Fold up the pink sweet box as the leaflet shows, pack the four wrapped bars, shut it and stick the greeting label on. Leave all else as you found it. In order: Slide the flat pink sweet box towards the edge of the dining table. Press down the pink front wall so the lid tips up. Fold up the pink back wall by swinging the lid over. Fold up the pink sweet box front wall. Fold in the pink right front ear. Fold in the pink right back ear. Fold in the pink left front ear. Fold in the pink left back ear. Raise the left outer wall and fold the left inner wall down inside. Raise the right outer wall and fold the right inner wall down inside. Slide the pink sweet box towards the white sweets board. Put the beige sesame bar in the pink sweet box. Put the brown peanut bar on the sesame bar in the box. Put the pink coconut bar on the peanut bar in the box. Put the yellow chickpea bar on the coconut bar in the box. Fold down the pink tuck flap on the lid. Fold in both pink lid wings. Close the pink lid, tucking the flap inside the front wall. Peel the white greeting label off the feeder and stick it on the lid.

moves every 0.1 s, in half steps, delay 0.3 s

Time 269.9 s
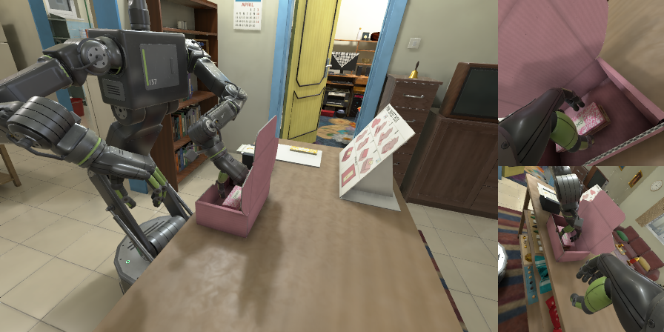C527 R446577361508600504589491545031t515523624i521570625m504570625r487570621l473572609e355541375 L493606408501600505406500533058t515490624i524417625m506417625r490460563l478460555e488549489

L536448601496510489500l500500502e577468582
L540478621497522492500l500500502e578482616
L541498631498528495500e569490638
L543502632498530495500e555488649
L555502631499534497500l501501501e542476665
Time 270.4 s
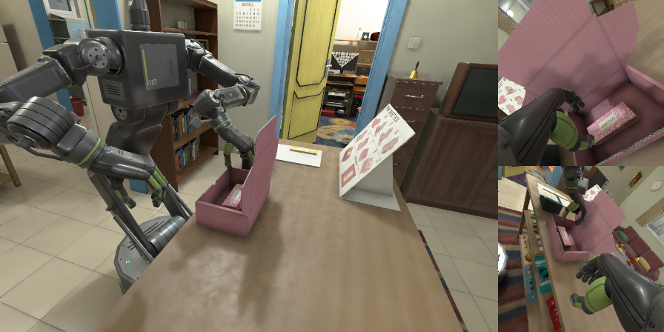C527 R446577361508600504589491545031t515523624i521570625m504570625r487570621l473572609e355541375 L497588420508600503407506536057t515489624i524417625m506417625r490460566l479460558e500541500

L570504627502540501500e525462681
L582506627504546502500e502454687
L584504626502548501500e478446680
L583504625502546501500e461444662
L579504623504544502500e451444637
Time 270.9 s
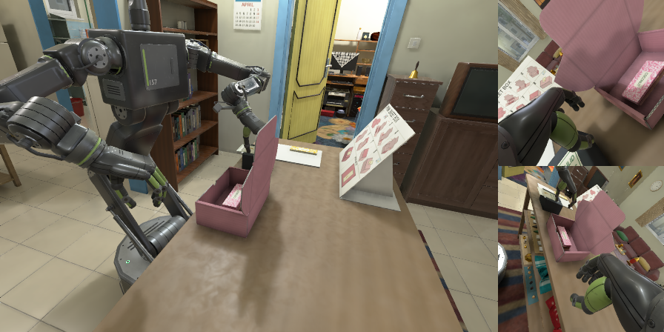C527 R446577361508600504589491545031t515523624i521570625m504570625r487570621l473572609e355541375 L510587455511599498422510562057t515489624i524417625m506417625r490460566l479461560e513536544

L573504609502540501500e453454597
L565502589500534500500e463464564
L555502577502530501500
L553504576502530501500
L553504576502530501500
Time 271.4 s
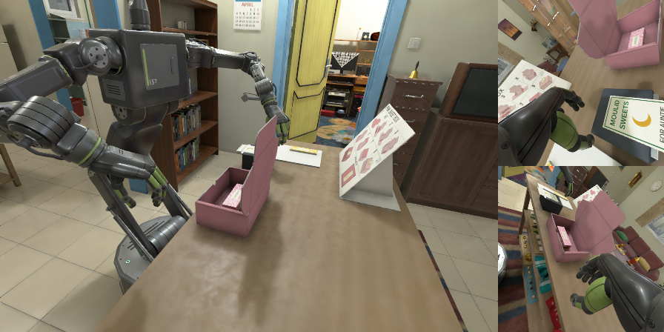C527 R446577361508600504589491545031t515523624i521570625m504570625r487570621l473572609e355541375 L531587489509600496456508589057t515489624i524417625m506417625r490460566l479461560e503522583

L551504575502528501500
L552508574502530501500
L563524570504540502500e505528489
L573542564504548502500
L573550555504548502500
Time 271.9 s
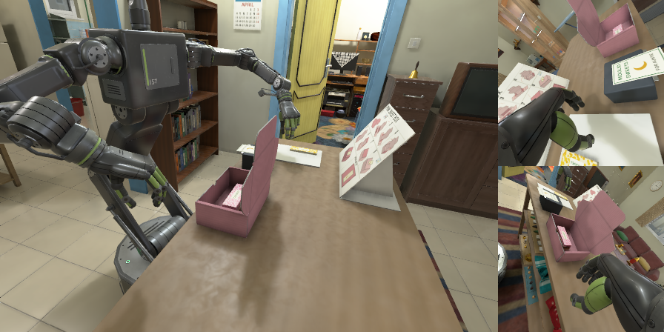C527 R446577361508600504589491545031t515523624i521570625m504570625r487570621l473572609e355541375 L544587508507600495478507597057t515489624i524417625m506417625r490460566l479461560e497519592

L571544550505544498500
L562548536505538498500
L554560512508528497500
L540558496508518497500
L522534496
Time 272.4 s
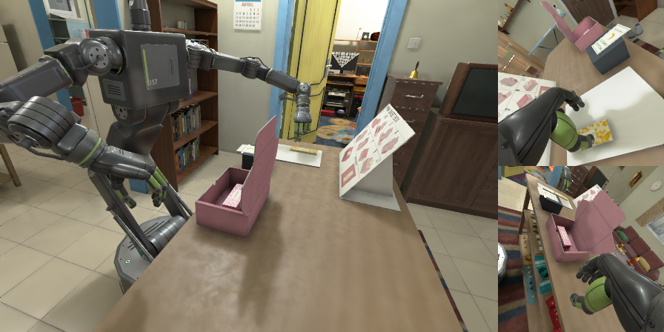C527 R446577361508600504589491545031t515523624i521570625m504570625r487570621l473572609e355541375 L562596525504600495520504598057t515489624i524417625m506417625r490460566l479461560e504528580

L510512503503502499500
hold
hold
L506506501
L506510501501500498500
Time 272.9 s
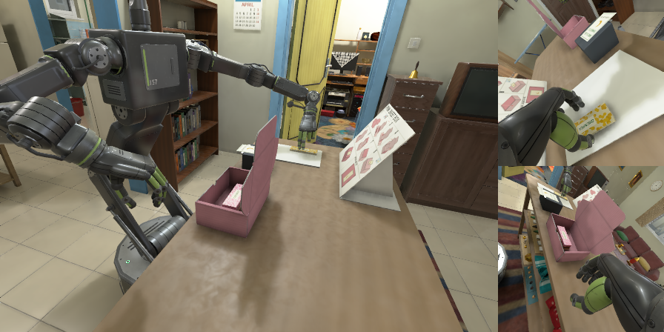C527 R446577361508600504589491545031t515523624i521570625m504570625r487570621l473572609e355541375 L568605525505600498532500595057t515489624i524417625m506417625r490460566l479461560e510535563

L506514501501502498500
L506516501
L504516500
L504516502
L505516503
